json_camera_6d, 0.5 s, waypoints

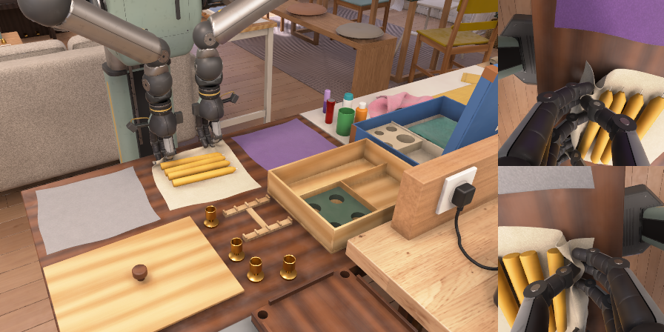R -237 -26 1287, 0 83 56, -45 -50 74, 0, tips 0 -9 144, 23 -3 143, 0 7 147, -23 -7 143. L -112 -75 1322, -2 83 56, 54 48 -69, 0, tips 0 8 145, 23 7 143, 0 -8 149, -23 8 143. Base. Camera 1505, 0 -84 -55
{"right": {"position": [-0.237, -0.026, 1.287], "rotation": [-0.891, 0.253, -0.377, -0.454, -0.495, 0.741], "gripper": 0.000, "thumb": [0.000, -0.009, 0.144], "index": [0.023, -0.003, 0.143], "middle": [0.000, 0.007, 0.147], "ring": [-0.023, -0.007, 0.143]}, "left": {"position": [-0.112, -0.075, 1.322], "rotation": [0.842, -0.291, 0.455, 0.539, 0.480, -0.692], "gripper": 0.000, "thumb": [0.000, 0.008, 0.145], "index": [0.023, 0.007, 0.143], "middle": [0.000, -0.008, 0.149], "ring": [-0.023, 0.008, 0.143]}, "base": [0.000, 0.000, 0.000]}

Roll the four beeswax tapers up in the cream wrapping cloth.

{"right": {"position": [-0.232, -0.020, 1.281], "rotation": [-0.891, 0.252, -0.377, -0.454, -0.495, 0.741], "gripper": 0.000, "thumb": [0.000, 0.005, 0.137], "index": [0.023, -0.002, 0.143], "middle": [0.000, -0.005, 0.143], "ring": [-0.023, -0.008, 0.142]}, "left": {"position": [-0.112, -0.075, 1.322], "rotation": [0.842, -0.291, 0.455, 0.539, 0.480, -0.692], "gripper": 0.000, "thumb": [0.000, -0.008, 0.136], "index": [0.023, 0.007, 0.143], "middle": [0.000, 0.007, 0.142], "ring": [-0.023, 0.008, 0.143]}, "base": [0.000, 0.000, 0.000]}
